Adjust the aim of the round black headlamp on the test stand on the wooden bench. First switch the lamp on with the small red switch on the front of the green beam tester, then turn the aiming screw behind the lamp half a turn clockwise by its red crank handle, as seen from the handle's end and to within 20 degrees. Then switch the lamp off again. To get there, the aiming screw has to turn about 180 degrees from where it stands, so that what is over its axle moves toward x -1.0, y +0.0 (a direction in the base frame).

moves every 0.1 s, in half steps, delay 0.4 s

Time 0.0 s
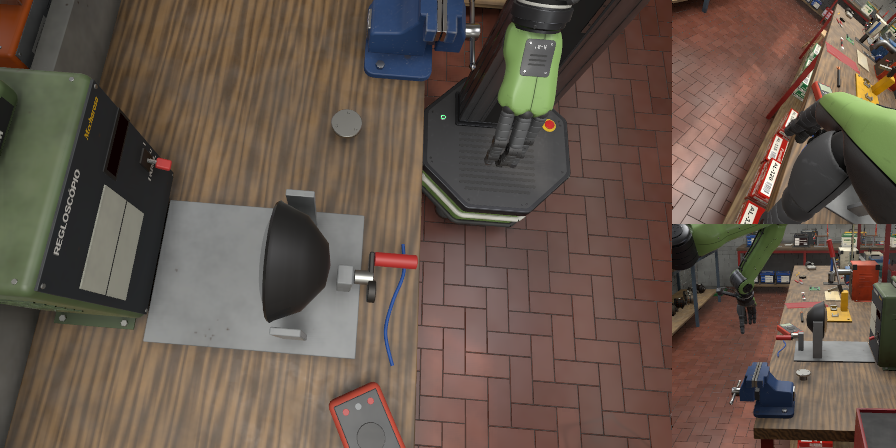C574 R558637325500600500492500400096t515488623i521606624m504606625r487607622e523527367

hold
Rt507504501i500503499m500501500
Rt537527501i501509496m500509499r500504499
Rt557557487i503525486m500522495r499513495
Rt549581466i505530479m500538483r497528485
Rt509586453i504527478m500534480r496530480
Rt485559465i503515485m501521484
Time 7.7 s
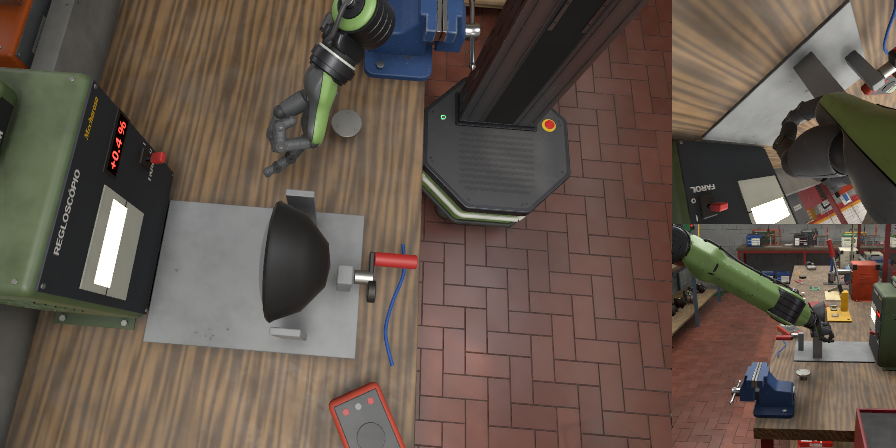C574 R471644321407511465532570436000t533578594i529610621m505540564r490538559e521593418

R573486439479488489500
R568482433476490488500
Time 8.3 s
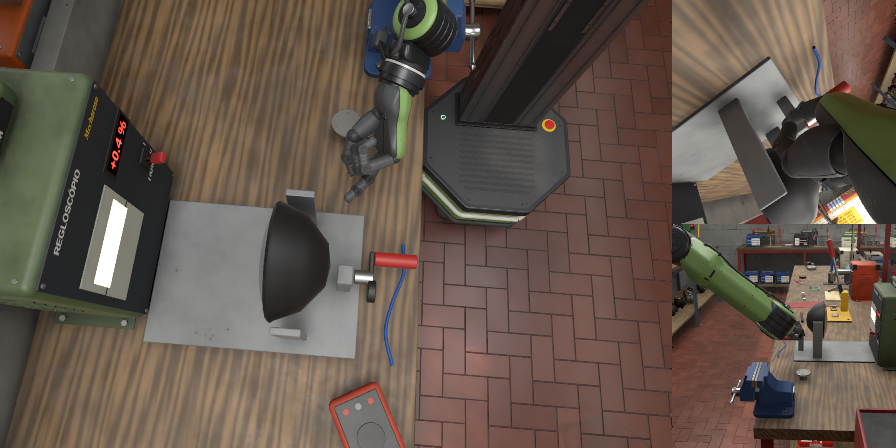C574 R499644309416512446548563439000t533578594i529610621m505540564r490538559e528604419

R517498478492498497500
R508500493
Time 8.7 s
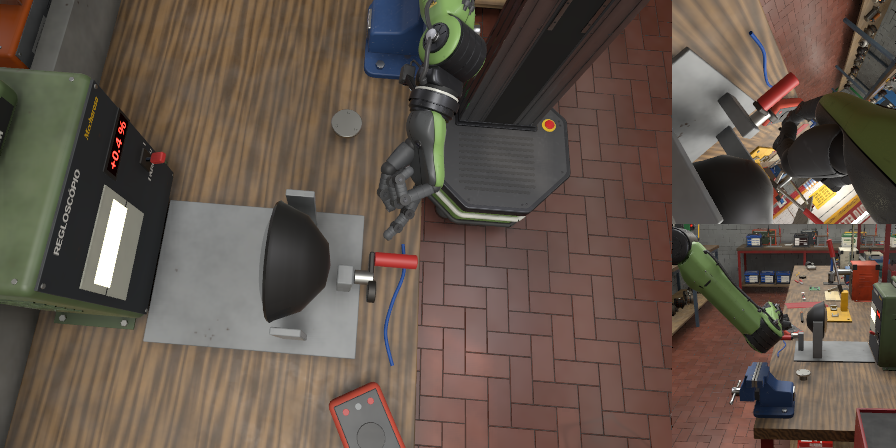C574 R510641295419510442555549432000t533578594i529610621m505540564r490538559e538616411

hold
hold
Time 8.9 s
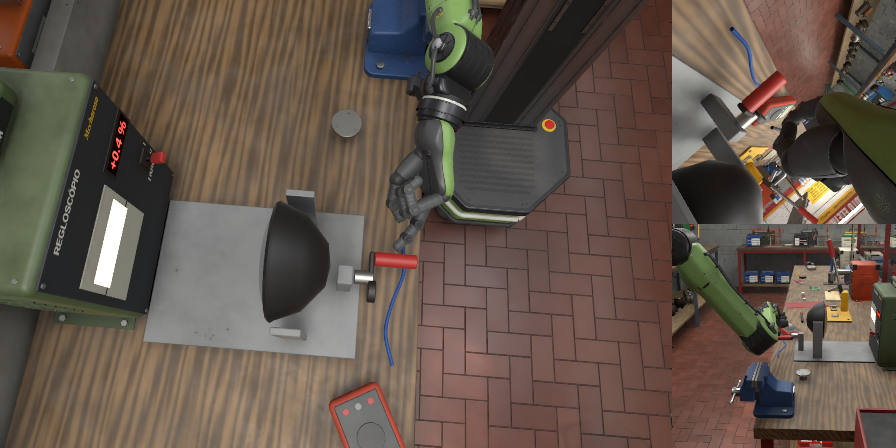C574 R512640292420510441556546431000t533578594i529610621m505540564r490538559e541618409

R510512487498502494500
R520524475496504491500
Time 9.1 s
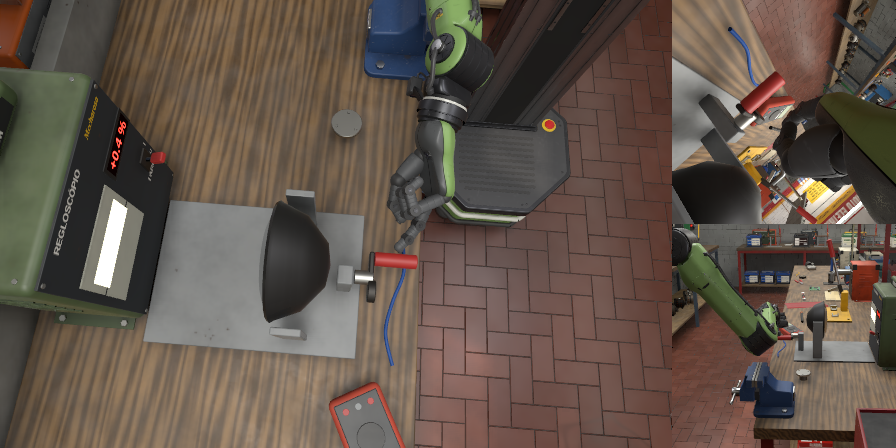C574 R513641292420510441557545431000t533578594i529610621m505540564r490538559e541618409

R518530476498504490500
R512530487502504493500
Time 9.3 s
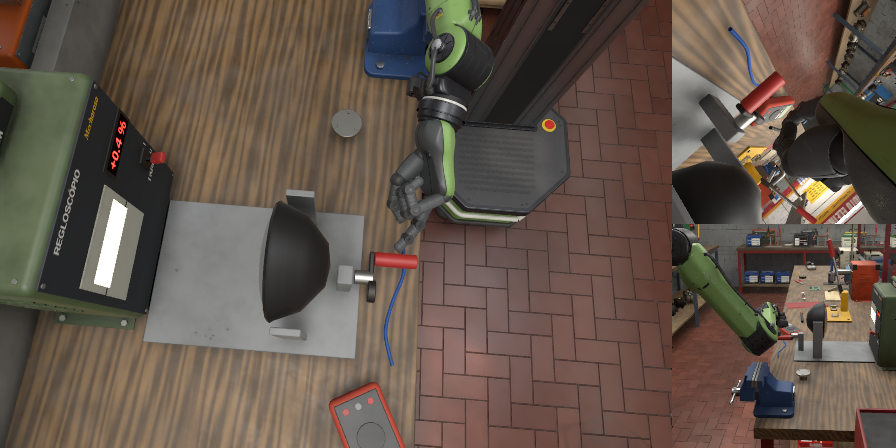C574 R513641292420510441557545431000t533578594i529610621m505540564r490538559e541618409

R506528504
R502526516506500498500
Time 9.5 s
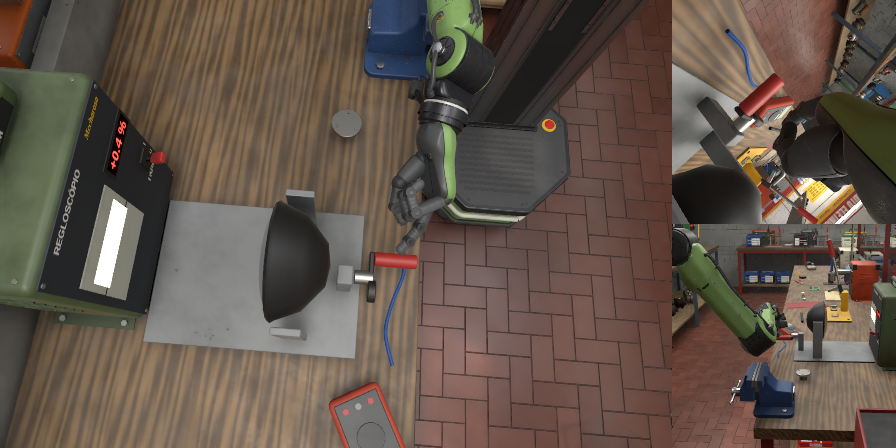C574 R514642291420511441557543430000t533578594i529610621m505540564r490538559e542619408

R501528519506502498500
R501532514505504496500
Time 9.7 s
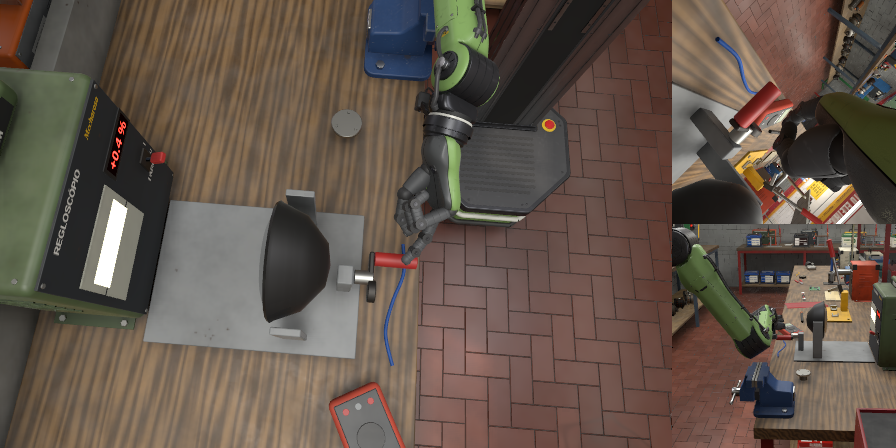C574 R515645289419513442557541429000t533578594i529610621m505540564r490538559e546622405

R502536506504504494500
R502540499506506493500
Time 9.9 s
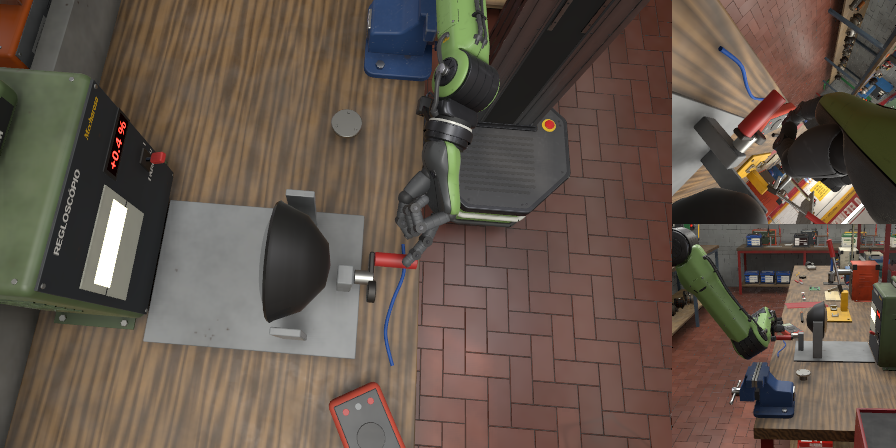C574 R516648289419515443557541429000t533578594i529610621m505540564r490538559e548623404

R501538491505508491500i502501500
R499536486505510490500
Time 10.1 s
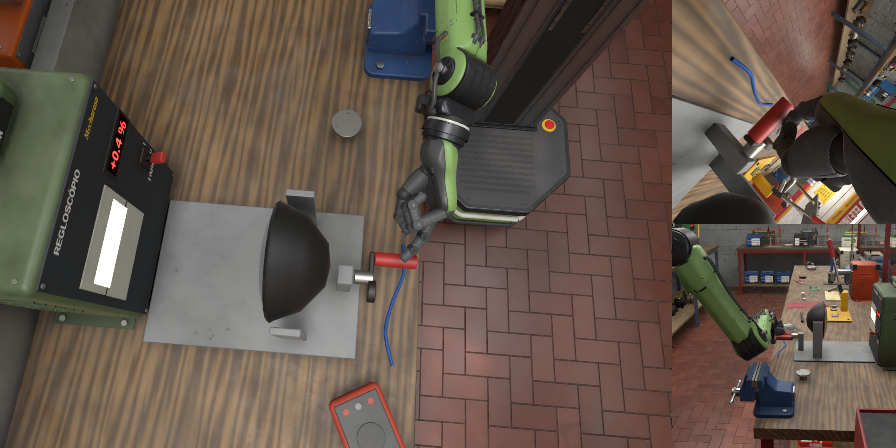C574 R516651291419517444557542430000t533578594i528609621m505540564r490538559e548623406

R499530477503510490500i502502499
R499524470503508490500
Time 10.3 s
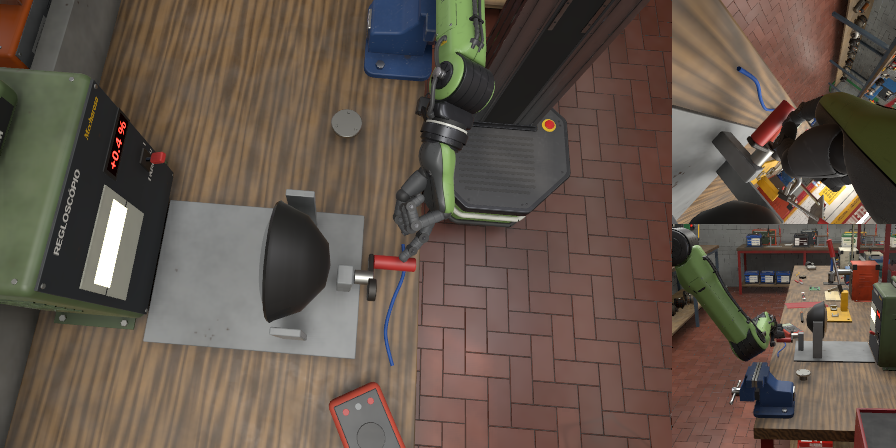C574 R516655291419519445557542430000t533578594i527609622m505540564r490538559e549624406

R499516464501508491500
R498508462499508492500i501503499
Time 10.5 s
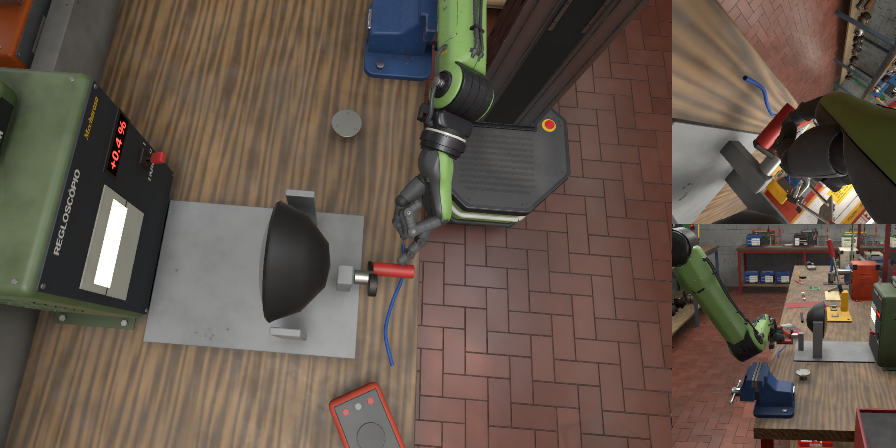C574 R516659291418523448556541429000t533578594i528609622m505540564r490538559e551625403

R498498462498506494500
R497490465496504495500i499503499
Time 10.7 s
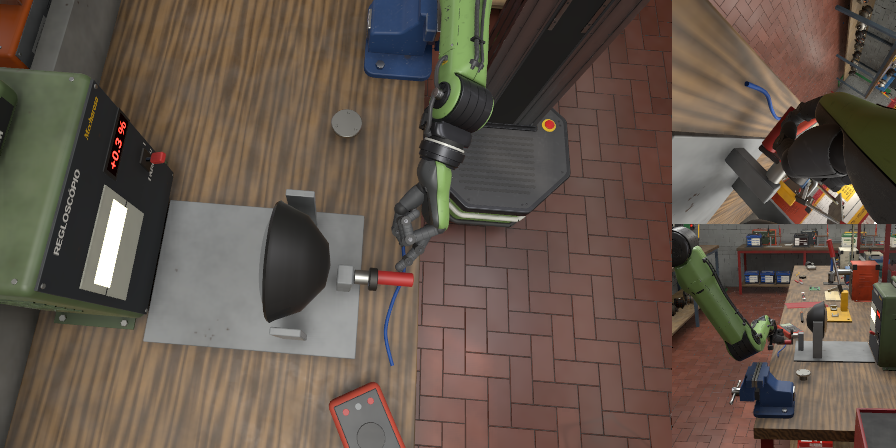C574 R516662288417526451555540427000t533578594i529608622m505540564r490538559e553626400

R499484470i498502499
R499482477495502498500
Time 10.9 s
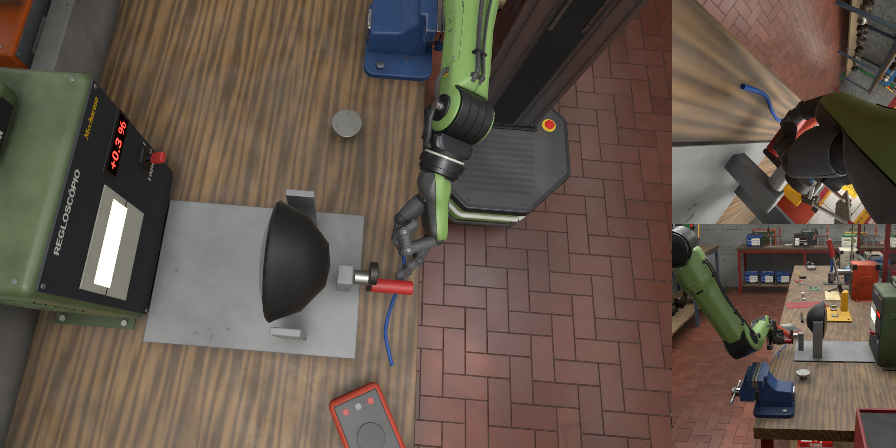C574 R515664285416529454554539426000t533578594i531609621m505540564r490538559e555627395

R497482482i497503500
R500486489496500500500i496502500
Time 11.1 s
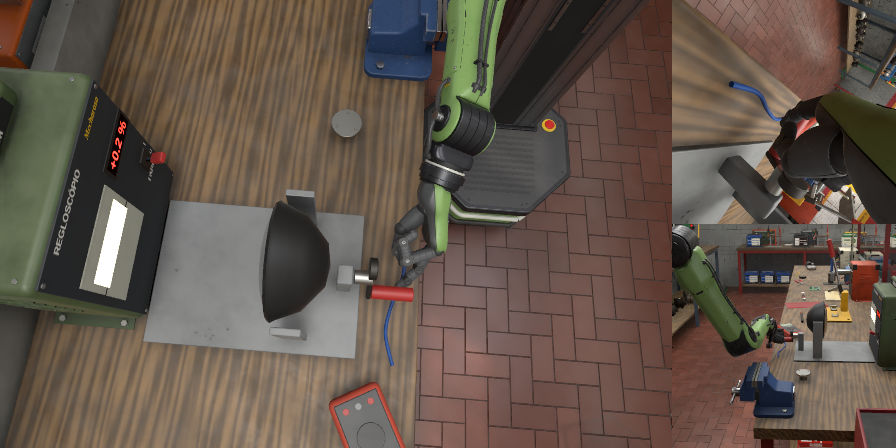C574 R515664281416530455554537424000t533578594i531610621m505540564r490538559e557627391

R507500502498498501500i496501500
R515514516502498499500i496503499
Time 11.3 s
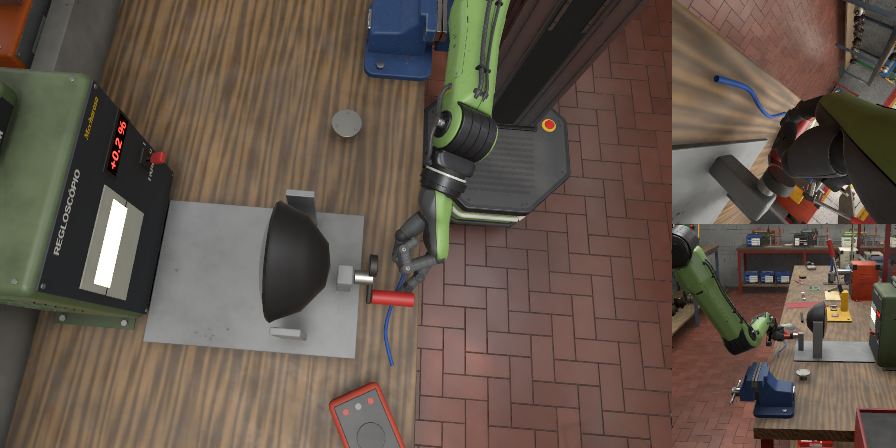C574 R515662279416531456553536424000t533578594i531609621m505540564r490538559e557626388

R515522528504498499500i498502499
R509522539504498499500i501498500
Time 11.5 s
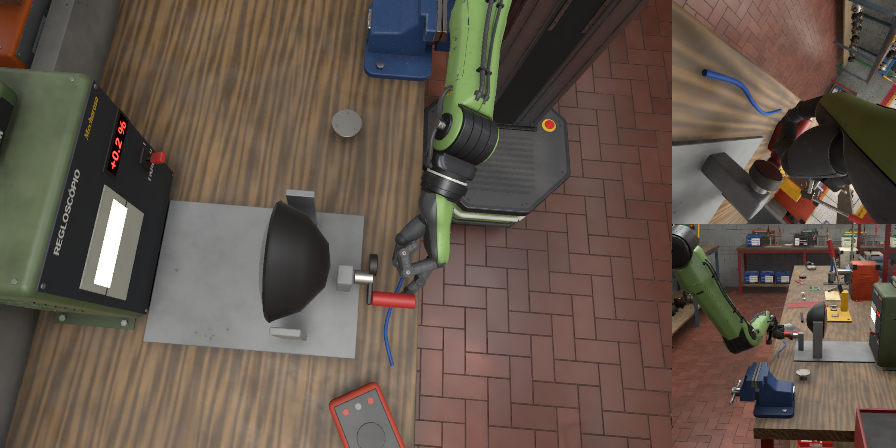C574 R515661277416530456553535423000t533578594i531612621m505540564r490538559e557626387

R494510550503498503500
R479496562505498507500
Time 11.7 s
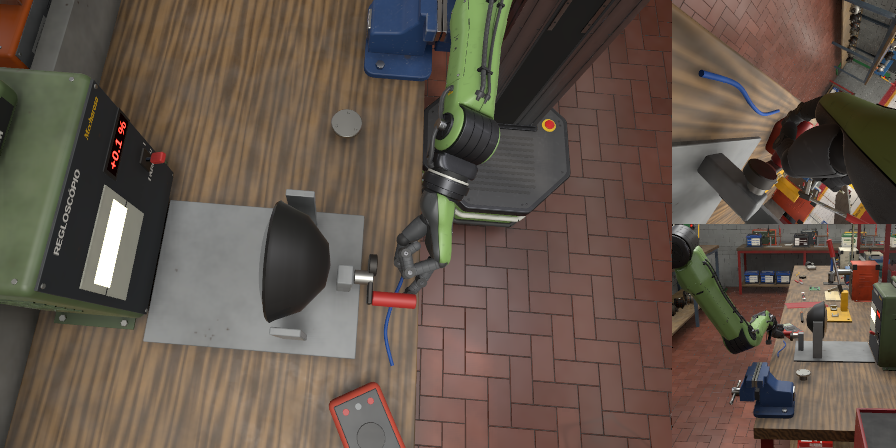C574 R516661277416530454554535423000t533578594i528611621m505540564r490538559e558626387

R462482573507498512500
R449470578508496516500
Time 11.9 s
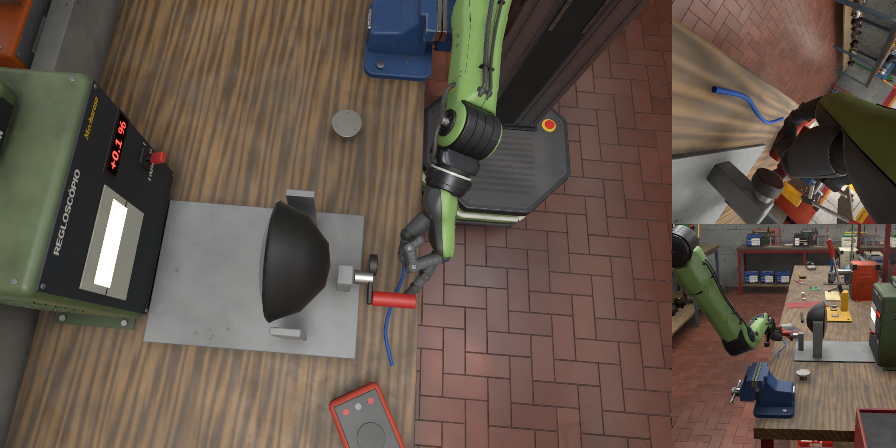C574 R518663281417531454555535424000t533578594i527613621m505540564r490538559e558627389

R441464579510494520500
R439462575512494521500
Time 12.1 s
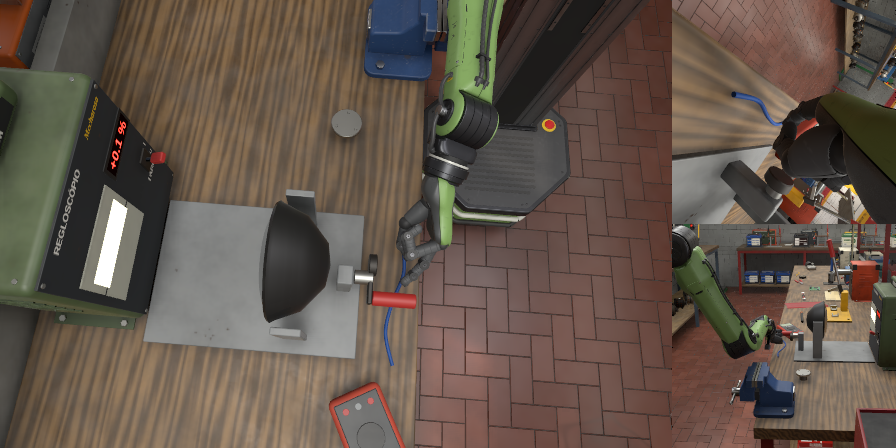C574 R517664286417531454555537425000t533578594i528610621m505540564r490538559e557627394

R438466572517494521500
R435468569519496521500
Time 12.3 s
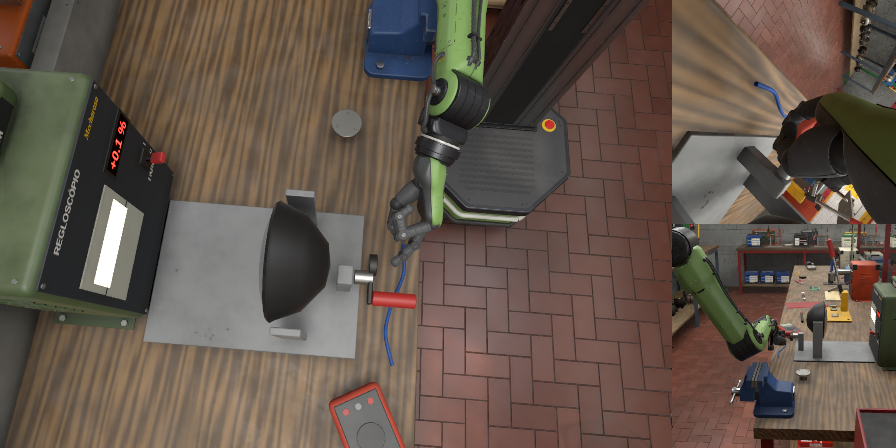C574 R512662294416528454554542427000t533578594i528610621m505540564r490538559e552626401

R432470561519496521500
R428468552519498521500
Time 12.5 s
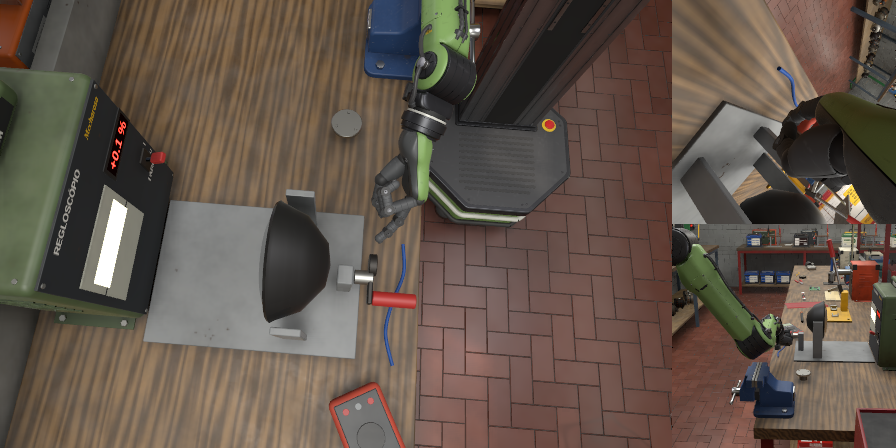C574 R506658302415524453552548430000t533578594i528610621m505540564r490538559e544621409

R422464537516502519500
R417460524511506517500
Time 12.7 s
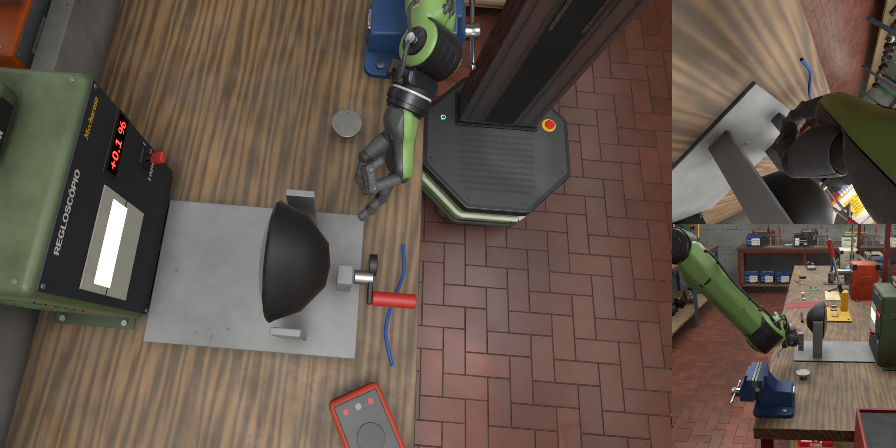C574 R500654310414520453550556434000t533578594i528610621m505540564r490538559e536614416

R414456512506510515500
R413454508501512513500
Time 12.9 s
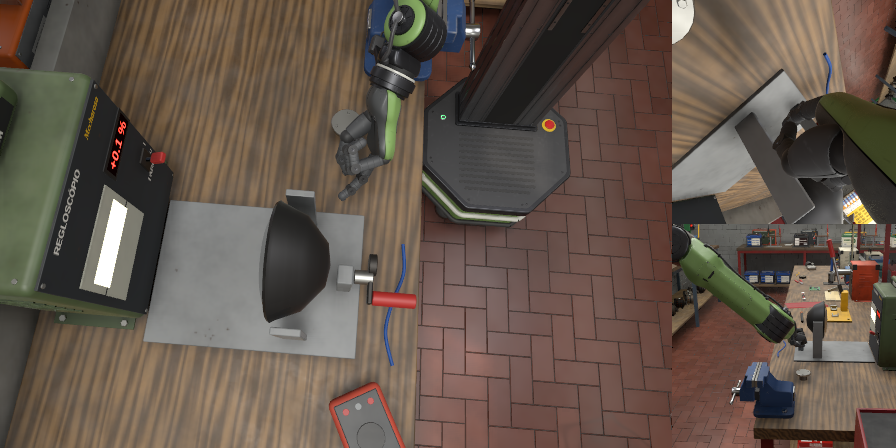C574 R493651316414517452547564439000t533578594i528610621m505540564r490538559e529604420

R412450505497514510500
R412452505495516509500
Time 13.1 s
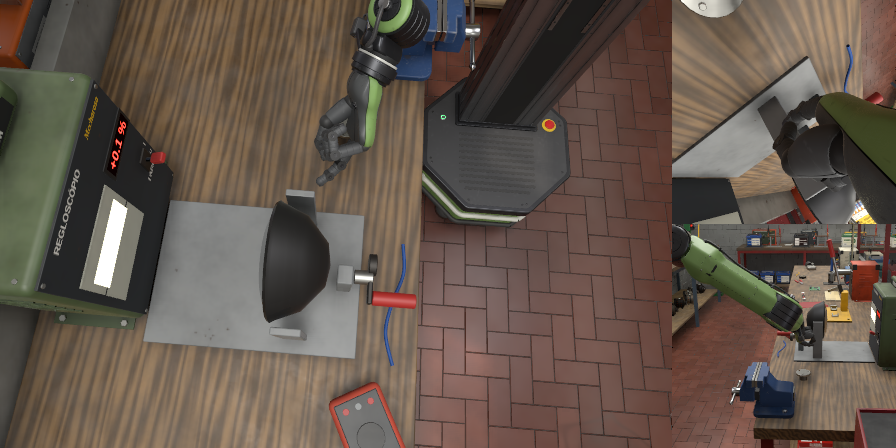C574 R484647319412514454541570442000t533578594i528610621m505540564r490538559e523596421

R413454504492518507500
R420458505489518504500
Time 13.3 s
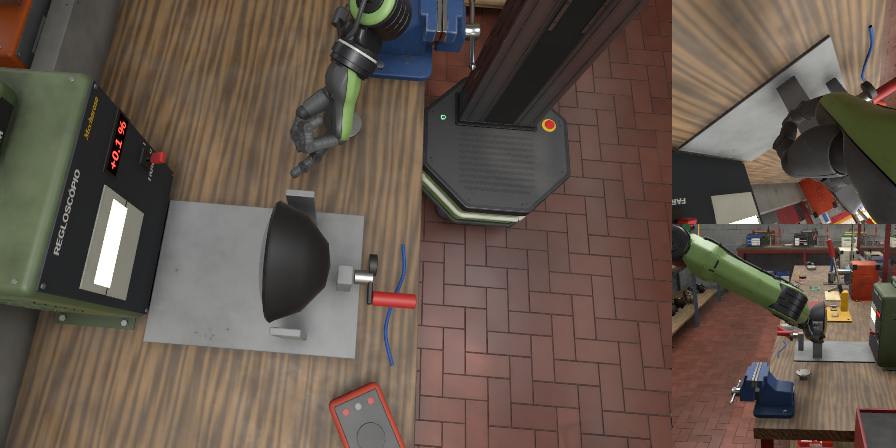C574 R475643321410510457536573442000t533578594i528610621m505540564r490538559e519590420

R436468506488516503500
R453480506491514499500
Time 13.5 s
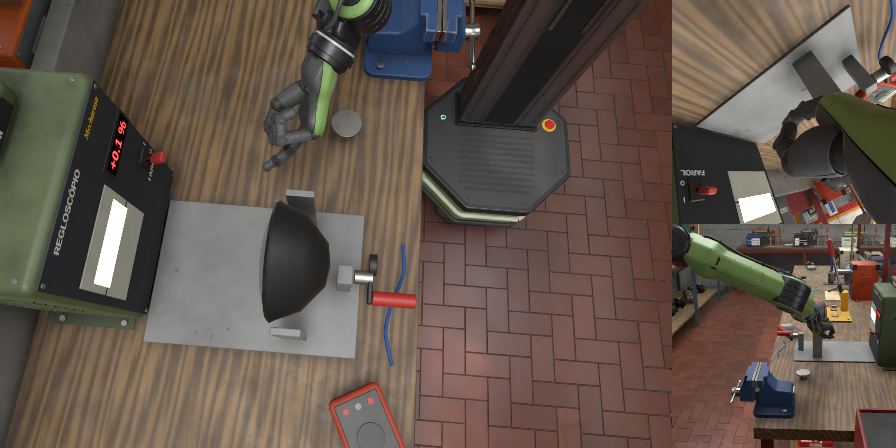C574 R466637322408507462531573439000t533578594i528610621m505540564r490538559e517585418

R475490503494508500500
hold
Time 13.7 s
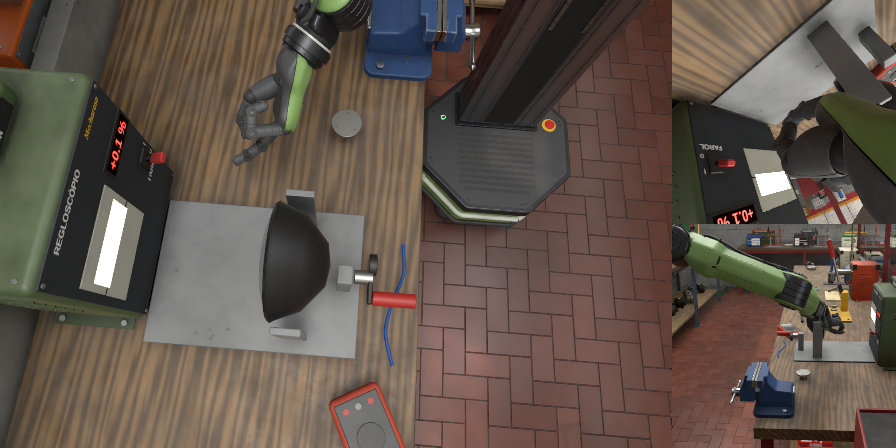C574 R457633322405503468525572435000t533578594i528610621m505540564r490538559e516582416

hold
hold
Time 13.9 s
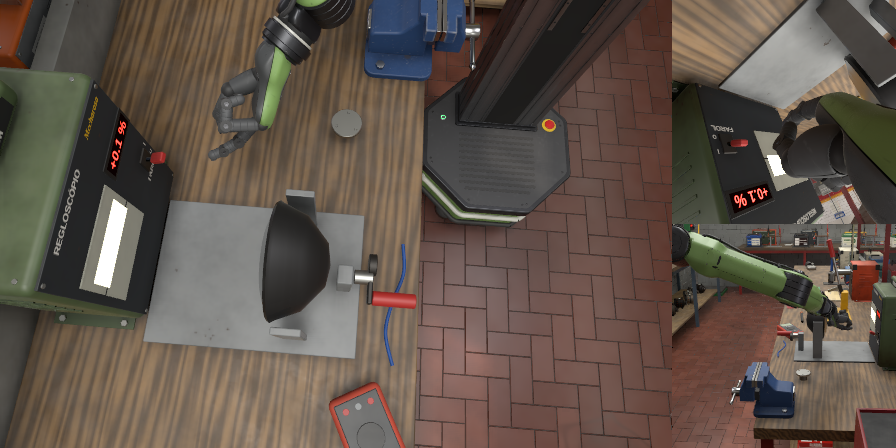C574 R451630323404502473521569431000t533578594i528610621m505540564r490538559e515581415

R500500500
R498498501
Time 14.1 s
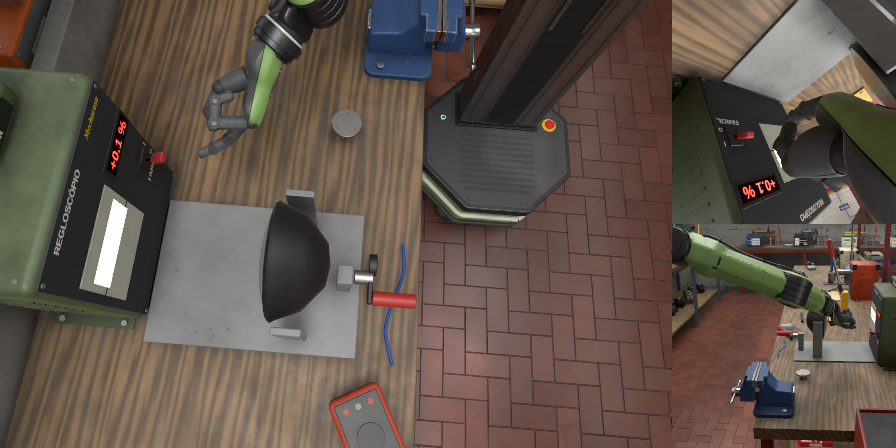C574 R448629324403502475520568429000t533578594i528610621m505540564r490538559e515582414

R484496504496506500500
R469494508490512497500
R457496510487518494500
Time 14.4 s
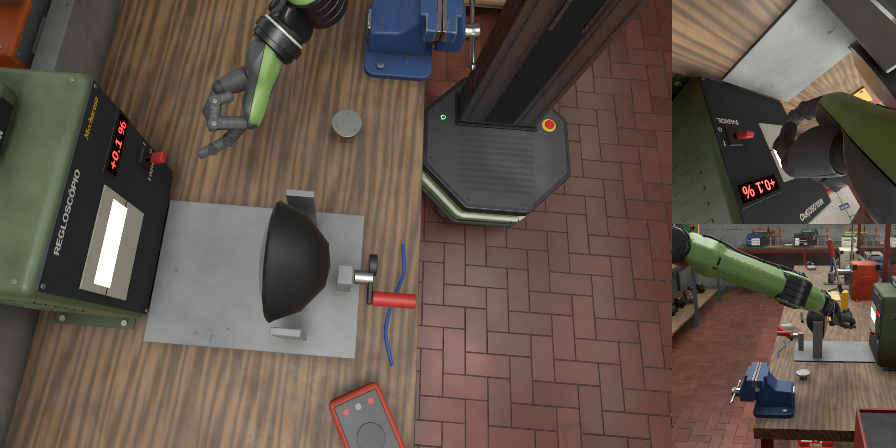C574 R449629324403502475520568429000t533578594i528610621m505540564r490538559e515582414

R454496509484522493500
R455502507484524493500
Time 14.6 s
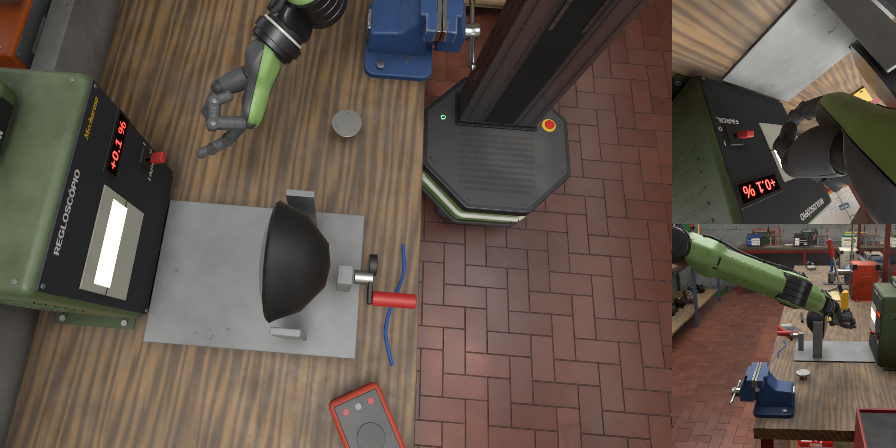C574 R448629324403502475519568429000t533578594i528610621m505540564r490538559e515582414

R462506506484522493500
R470516505486520491500
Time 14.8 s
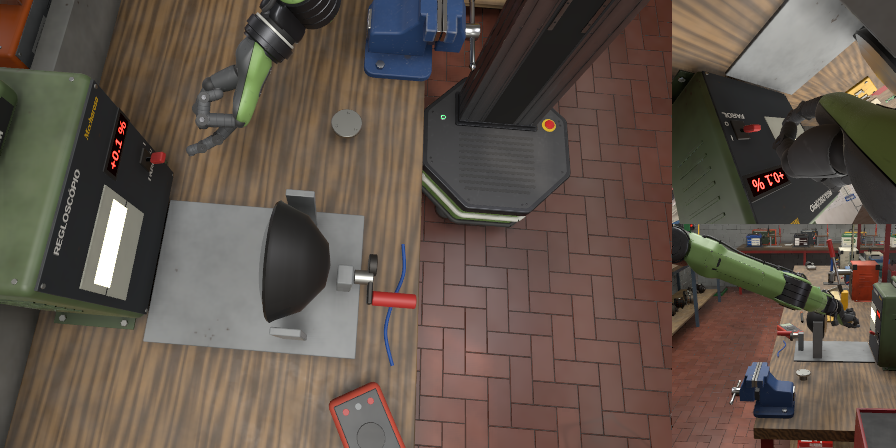C574 R444628325402502480517565425000t533578594i528610621m505540564r490538559e516583413

R478522504485520489500
R486532503489518487500
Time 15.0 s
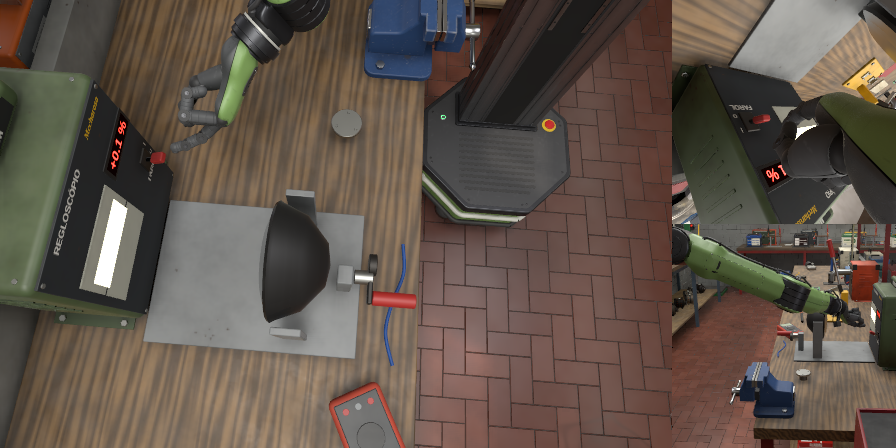C574 R439628326401504488512560421000t533578594i528610621m505540564r490538559e516586411

R494538502490516487500
R504536500494510490500
